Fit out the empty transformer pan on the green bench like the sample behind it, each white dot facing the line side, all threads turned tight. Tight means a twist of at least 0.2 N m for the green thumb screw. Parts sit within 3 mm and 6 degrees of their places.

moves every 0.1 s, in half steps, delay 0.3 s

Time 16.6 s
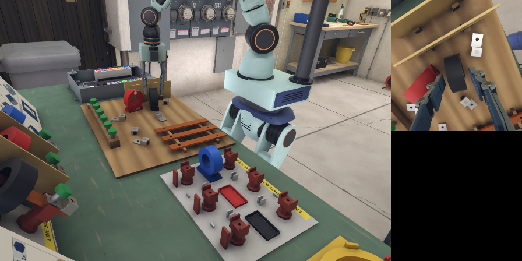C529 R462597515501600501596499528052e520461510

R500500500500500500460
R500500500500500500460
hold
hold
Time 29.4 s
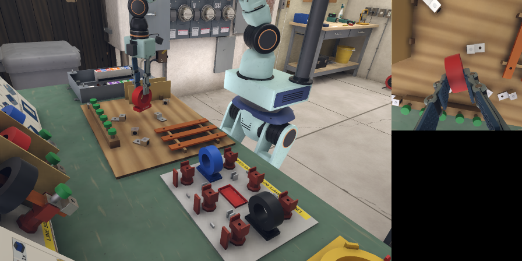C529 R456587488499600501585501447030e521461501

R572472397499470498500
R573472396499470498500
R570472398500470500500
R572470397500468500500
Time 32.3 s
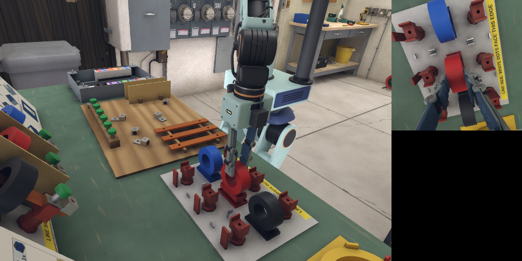C529 R530595382499600501586500552030e537474454

R500508500
hold
R500500500
hold
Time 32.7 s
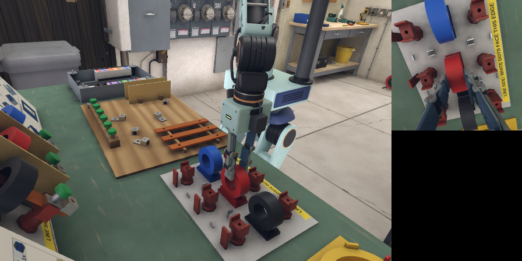C529 R530598382499600501586500552030e537476453

R500498500
hold
R500500500500500500514
hold
hold
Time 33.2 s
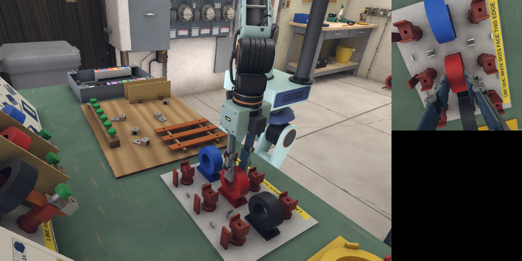C529 R530599382500600501586500552030e537476452

hold
R500498500
R500482500
R499458503500502500500
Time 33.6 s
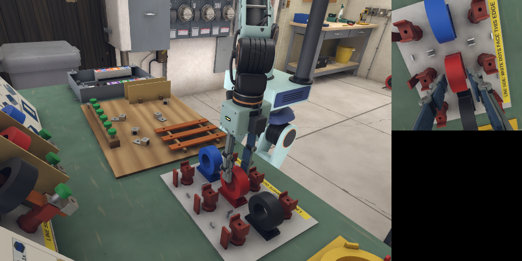C529 R530599382500600500586500552044e537476452

R499430513500508500500
R496416527500516500500
R489436550500534500500
R484472572500552500497
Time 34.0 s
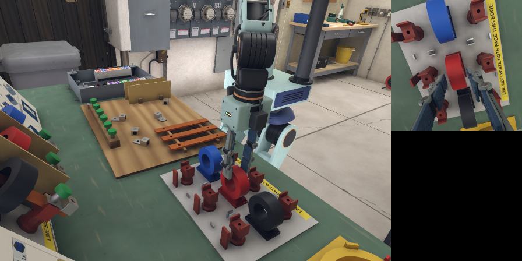C529 R530594382500600500586500551044e537474454

R482510590502564499500
R479532601502570499500
R480540606502574499500
R480540606500574500500
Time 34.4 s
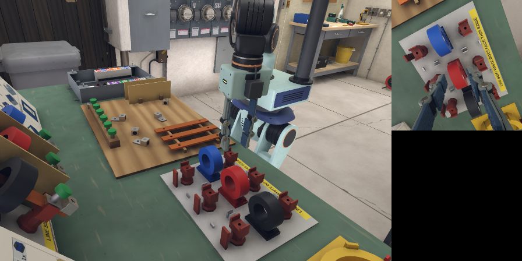C529 R528582392499600500596501529042e541464466

R479540604501572502500
R479542604503574501500
R479540601502572499500
R480538598502568499500
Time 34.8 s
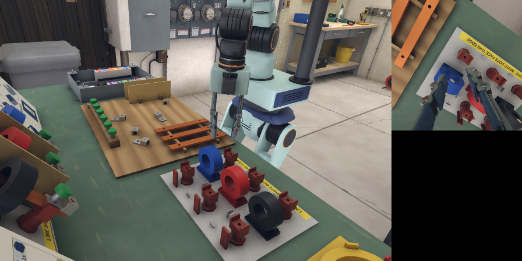C529 R524589414500600499597500476041e545459475

R484532582500556500500
R488524562501544502500
R492514539503528501500
R496510524502518499500
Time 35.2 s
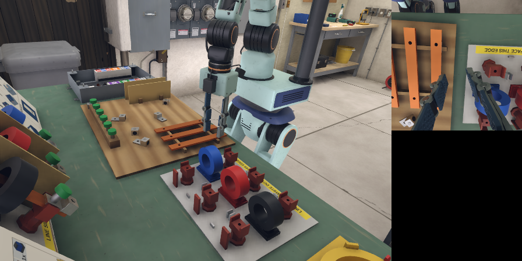C529 R519598436500600500571500429041e545456481

R497506514502510499500
R498502508
hold
R500500500500500500500
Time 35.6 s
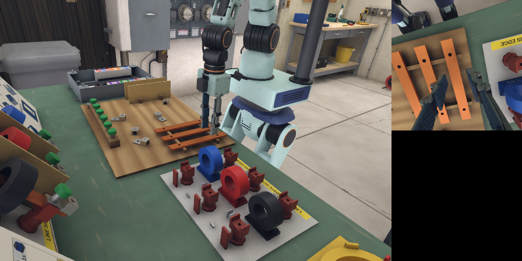C529 R517602446500600500551500414041e545456482

hold
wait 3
R500518500
R500534500
R500536500
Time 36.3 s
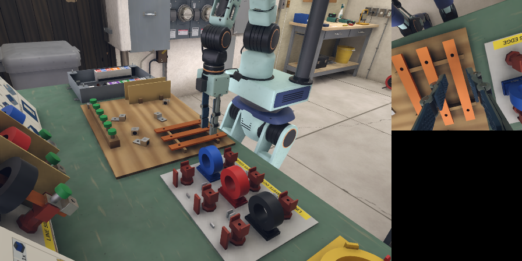C529 R517602447500600500550500413041e544456482

R500528500
R500518500
R500510500
R500504500
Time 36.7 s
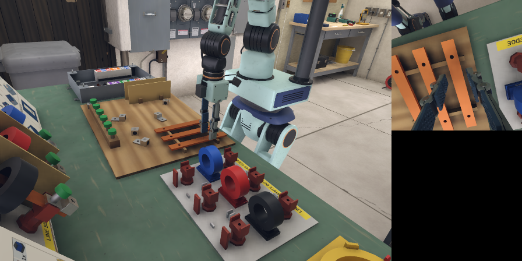C529 R517607447500600501550500413041e541459478

hold
hold
R500500500500500500460
hold
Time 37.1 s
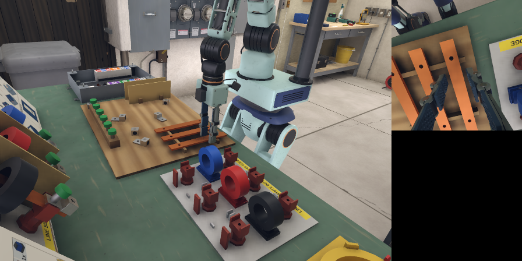C529 R517610447500600501550500413041e539460476

hold
hold
hold
hold
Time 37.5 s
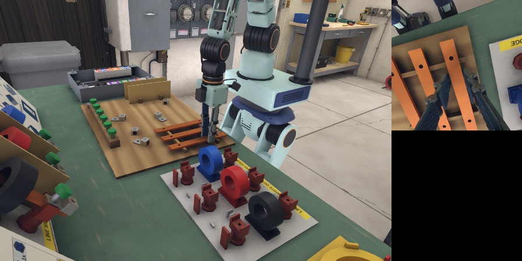C529 R517610447500600500550500413024e539460476

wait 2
R500482500
R503462498
R523442488
R546430475
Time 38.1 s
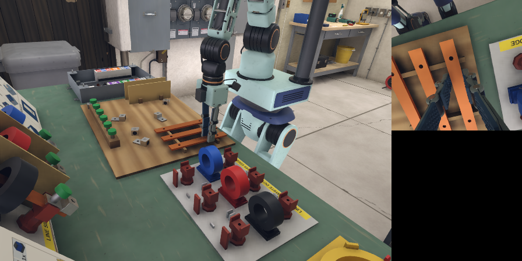C529 R517610447500600501550501413024e539460476

R569434460
R585444450502498499500
R592452448
R592458448501498497500
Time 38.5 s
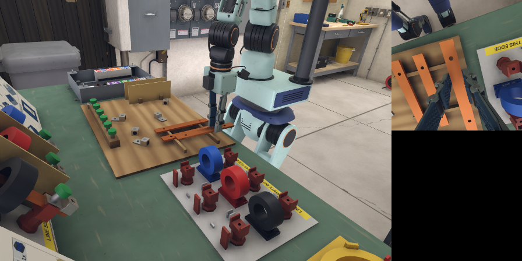C529 R524597444500600501550500413024e548455484

R584482453
R569510460498498497500
R547538473
R525550484499500498500
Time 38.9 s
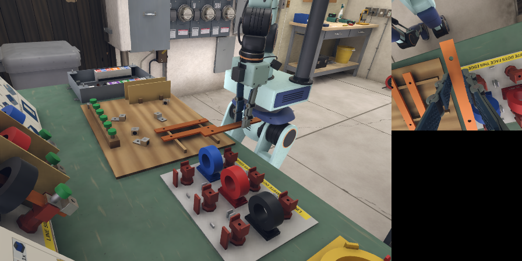C529 R543588433500600502551501414024e557452488

R510544494
R502530499
R499516503
R498508501
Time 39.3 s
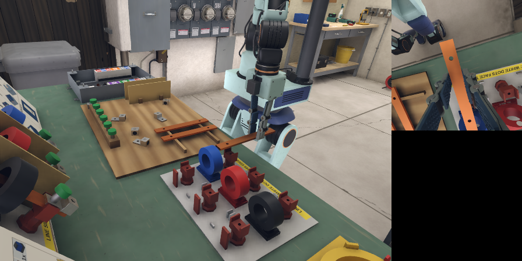C529 R552596428502600502551501414024e558455480

hold
hold
hold
R487498491
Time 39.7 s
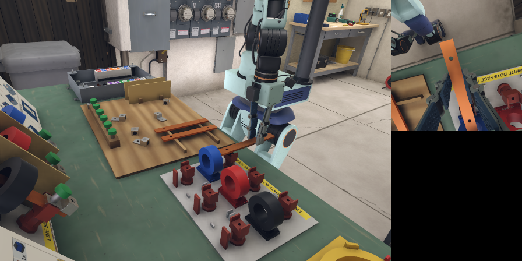C529 R552600428502600502551500414024e557456476

R472498482
R459500477
R454500473
R451500472
R451500472
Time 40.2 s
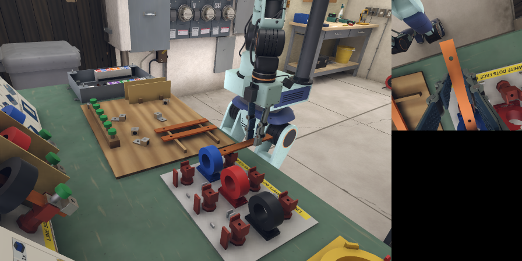C529 R549599426502600502551500414024e555457474

R452500474
R453498471
R453498471
R453500471
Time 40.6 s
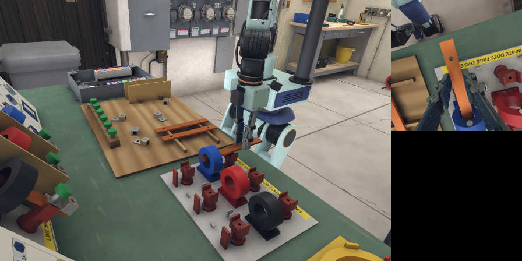C529 R539600420502600502551500414024e551460470

R455502474
R463502479499500503500
R480508487496500505500
R492516495496500505500
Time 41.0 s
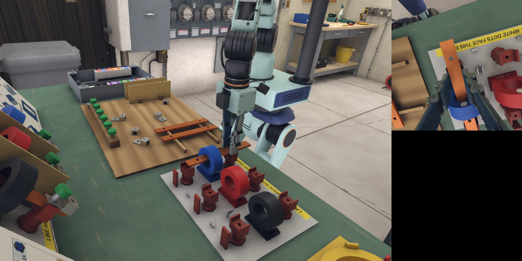C529 R529600413502600502551501414024e546463466

R498514501
R499508498
R499502498
hold
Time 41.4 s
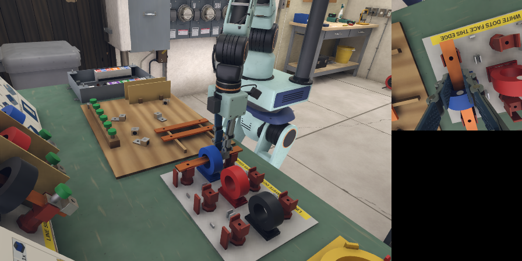C529 R524602410500600501551500414024e544465463

hold
R500502500500500500512
hold
hold
hold
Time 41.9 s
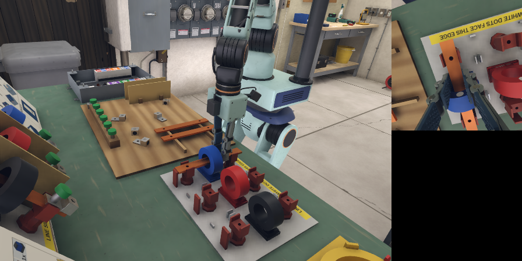C529 R524604410500600500551500414024e543466463

R501490502
R500472500
R498446501
R499420503
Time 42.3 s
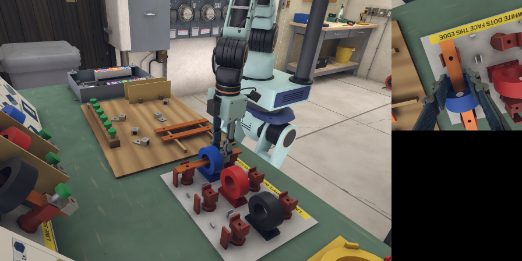C529 R524604410500600500551500414037e543466462

R497420514
R491444534
R482482561502500499505
R475516587
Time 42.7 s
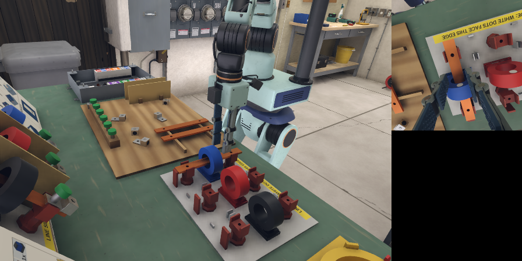C529 R523593410500600500551500414037e546461469

R472536601500502500500
R471542607
R471542607
R471542607
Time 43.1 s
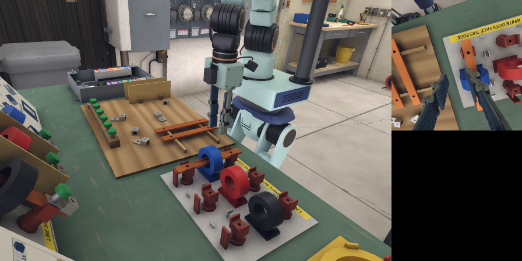C529 R520587423500600500551500414037e548456480

R473538596501502502500
R479530578
R483522556
R489514535
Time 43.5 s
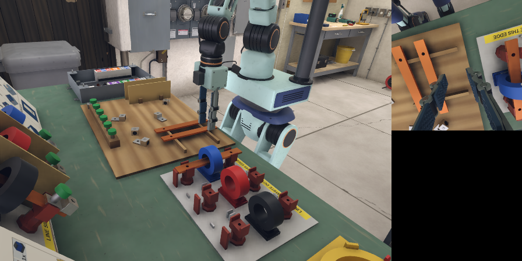C529 R514597446500600500551499414042e545455486

R494508520
R498504511
R499502506
hold
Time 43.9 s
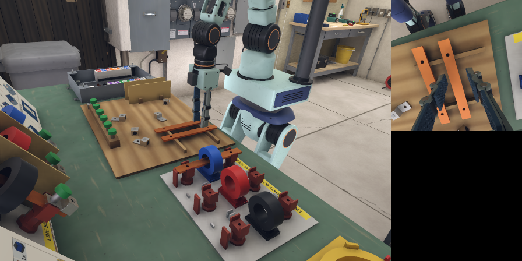C529 R510602459500600500550500413042e542455488

hold
R500500500
hold
R500508500
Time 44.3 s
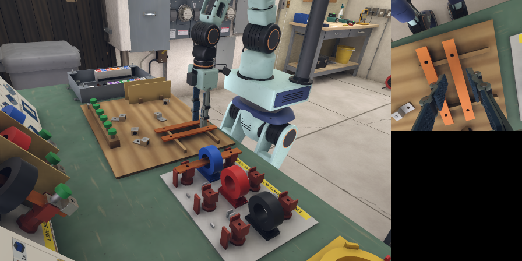C529 R509602460500600500550500413042e542455488

R500524500
R500534500
R500532500
R500522500
R500514500
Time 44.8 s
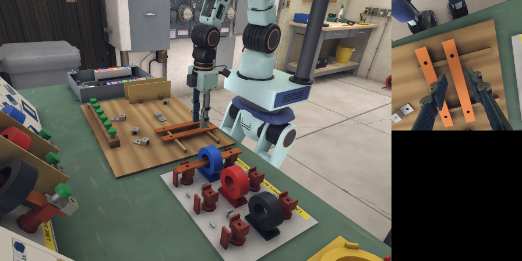C529 R509605460500600500550500413042e540456487

hold
R500502500
hold
R500500500500500500460
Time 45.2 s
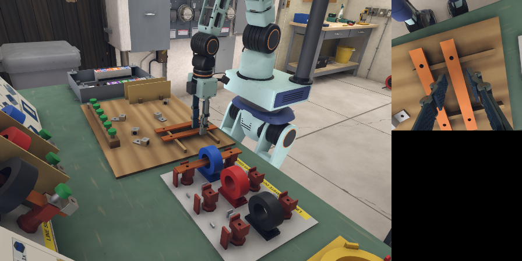C529 R509610460500600500550500413042e535459483

R500500500500500500460
R500500500500500500460
R499500498500500500465
hold
hold
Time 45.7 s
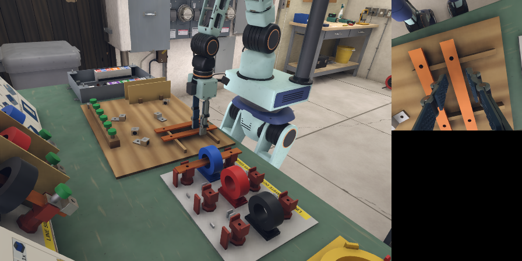C529 R509610460500600500550500413035e535459483

R500500500
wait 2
R500478500
R504454495
R520430480
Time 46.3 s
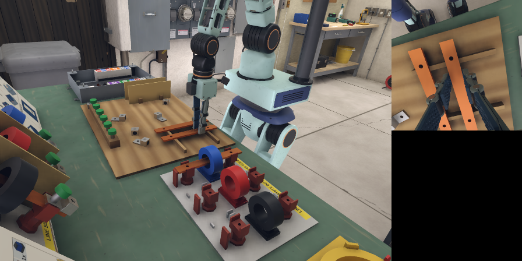C529 R509610460500600500550500413024e535459482

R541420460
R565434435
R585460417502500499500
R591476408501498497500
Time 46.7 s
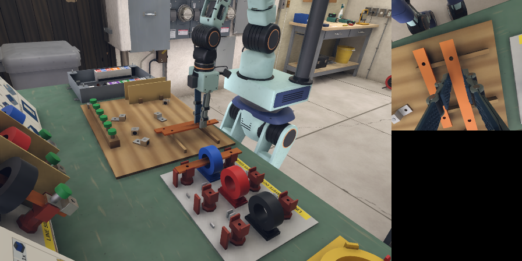C529 R511602458500600500550500413024e543455488

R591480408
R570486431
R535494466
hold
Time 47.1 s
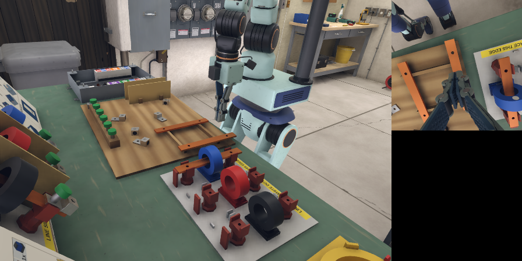C529 R528591442499600501550501414000e554452490

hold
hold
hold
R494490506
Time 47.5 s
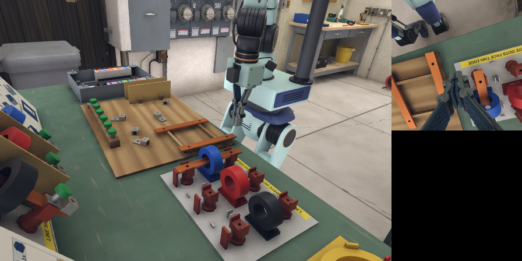C529 R537589433500600501551501414000e555453488

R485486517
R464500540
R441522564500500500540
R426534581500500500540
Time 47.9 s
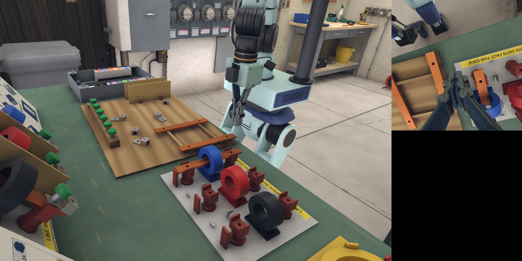C529 R536588433500600501551500414000e555452489

R420536590501502502540
R417538593501502502538
R419538592
R430532583
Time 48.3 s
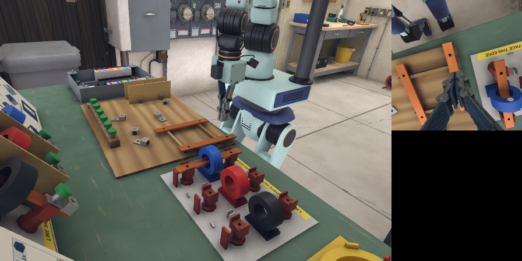C529 R525591446501600500551500414004e553452492

R444526569
R463520550
R477512531
R487506518
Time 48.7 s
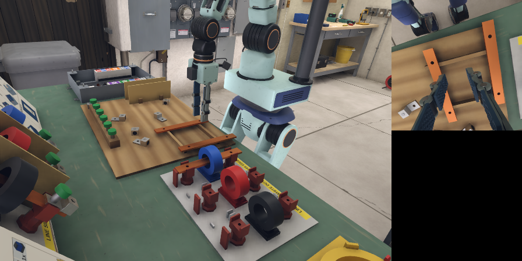C529 R508599465501600500550499413041e544454492

R492502510
hold
hold
hold
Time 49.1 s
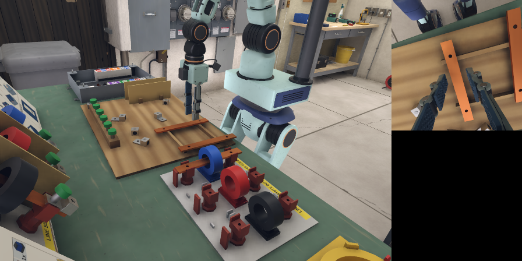C529 R502602473501600500550500413041e539455493

hold
hold
R500502500
hold
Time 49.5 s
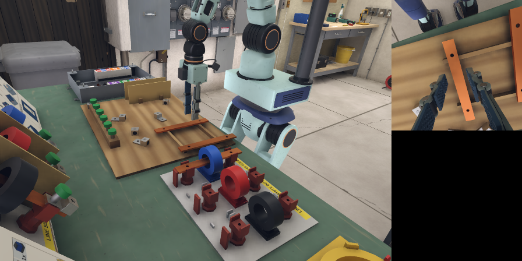C529 R502602473500600501550500413041e539455493

hold
R502500499
hold
R499502498
R500516500
R500530500
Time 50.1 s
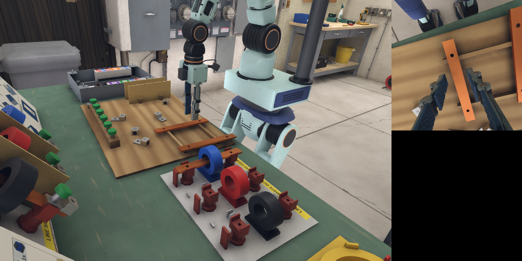C529 R502602473500600501550500413041e539455493

R500534500
R500528500
R500518500
R500510500
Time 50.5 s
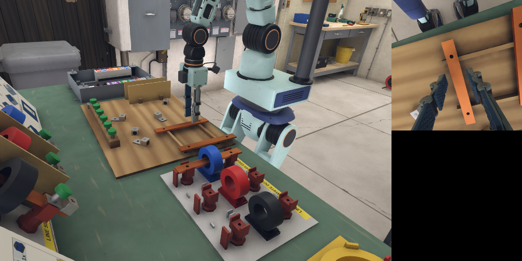C529 R502606473500600501550501413041e536456491

hold
hold
R500500500498500501460
R500500500500500500460
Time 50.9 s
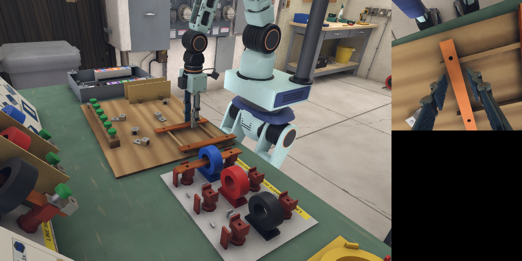C529 R502610473500600501550501413041e532459488

R500500500500500500460
hold
hold
hold
